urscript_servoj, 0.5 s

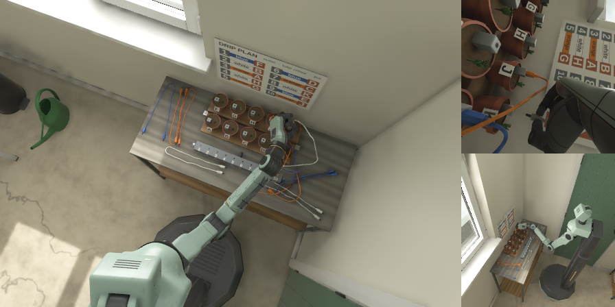R joints 22 19 98 32 -47 -99, 778 -209 180, 74 -55 -39, 63 76 12, 1, tips 23 41 129, 24 67 131, 8 54 76, -14 52 68. Torso joints 566. Base. Camera 231 -148 1519, 22 10 -97, 38 -92 0
servoj([0.3829, 0.3356, 1.7114, 0.5539, -0.8143, -1.7241])
rq_move(253)
set_thumb([0.023, 0.041, 0.129])
set_index([0.024, 0.067, 0.131])
set_middle([0.008, 0.054, 0.076])
set_ring([-0.014, 0.052, 0.068])
set_torso([0.566])
set_base([0.000, 0.000, 0.0000])

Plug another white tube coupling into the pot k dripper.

servoj([0.3766, 0.3346, 1.7025, 0.5484, -0.8133, -1.7466])
rq_move(255)
set_thumb([0.023, 0.046, 0.126])
set_index([0.026, 0.062, 0.129])
set_base([0.000, 0.000, -0.0002])
